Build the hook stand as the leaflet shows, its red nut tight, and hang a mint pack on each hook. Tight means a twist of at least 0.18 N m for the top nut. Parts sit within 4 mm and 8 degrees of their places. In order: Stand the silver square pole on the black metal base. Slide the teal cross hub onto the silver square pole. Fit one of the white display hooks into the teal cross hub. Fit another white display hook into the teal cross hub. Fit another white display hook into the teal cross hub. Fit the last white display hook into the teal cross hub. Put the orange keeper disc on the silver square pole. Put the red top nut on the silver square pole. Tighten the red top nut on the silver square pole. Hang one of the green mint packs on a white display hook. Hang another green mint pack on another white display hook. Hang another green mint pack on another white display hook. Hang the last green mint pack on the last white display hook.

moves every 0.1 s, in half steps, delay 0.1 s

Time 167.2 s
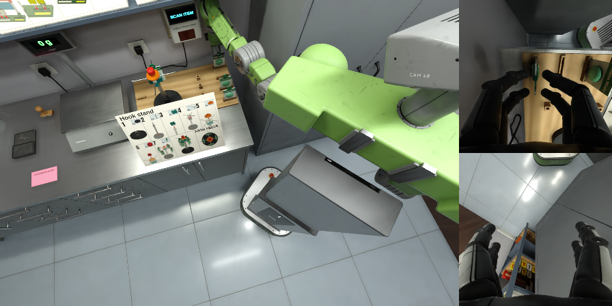C572 R708725382500600500418500557126t518426647i518574647m482574647r482426647e663674321 L479731468506600502527500404020t518518646i518482647m482482647r482518647e515666400

L502518496
L502504496
hold
hold
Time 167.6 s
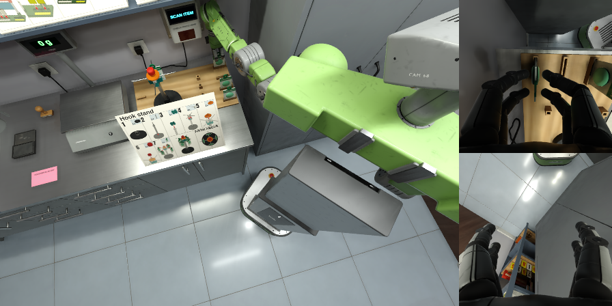C572 R708725382500600500418500557126t518426647i518574647m482574647r482426647e663674321 L479735467506600502527500404020t518518646i518482647m482482647r482518647e516668400

Lt500498500i500503500m500504500r500497500
Lt500495500i500505500m500506500r500494500
hold
Lt500495500i500505500m500506500r500494500
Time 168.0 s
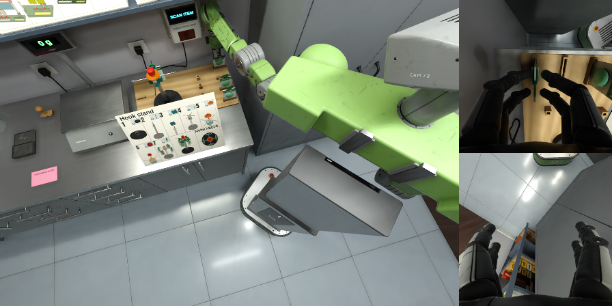C572 R708725382500600500418500557126t518426647i518574647m482574647r482426647e663674321 L479735467506600502527500404014t518515646i518485647m482486647r482515647e516669400

Lt500495500i500505500m500506500r500494500
Li500505500m500506500r500494500
Lt500495500i500505500m500506499r500494499
Lt500495500i500505500m500505499r500495499
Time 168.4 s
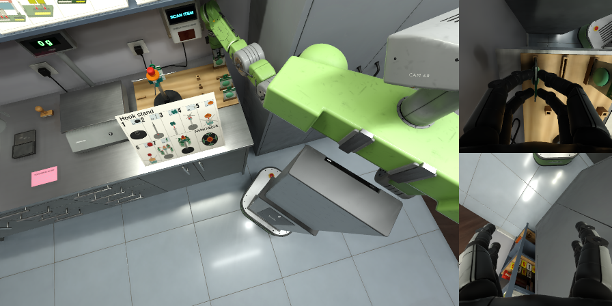C572 R708725382500600500418500557126t518426647i518574647m482574647r482426647e663674321 L479735467506600502527500404003t518509646i518490647m482492647r482509647e516669400

Lt500498500i500505500m500501499r500499499
Lt500491495i500515493m500517492r500484492
Lt500482489i500528482m500530481r500470482
Lt500474483i500536473m500539472r500461473
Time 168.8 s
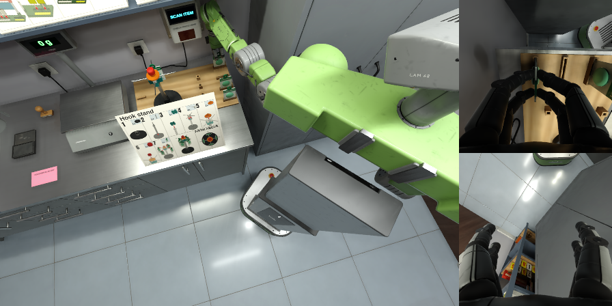C572 R708725382500600500418500557126t518426647i518574647m482574647r482426647e663674321 L479735467506600502527500404000t518507646i518493647m482493647r482507647e516669400

Lm500537473
Lr500463474
Li500534475
Lt500476485
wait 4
L500494496
L500482496
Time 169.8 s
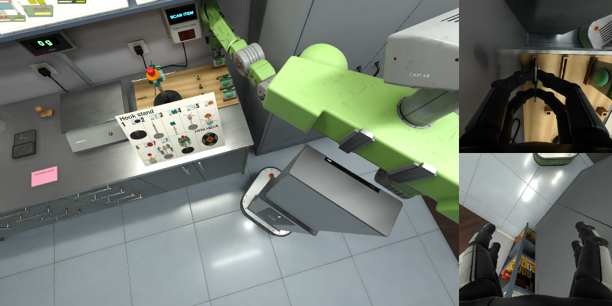C572 R708725382500600500418500557126t518426647i518574647m482574647r482426647e663674321 L479735467506600502527500404000t518506645i518494646m482494646r482506646e516669400

L502470496
L502464496
L502466496
L502478496
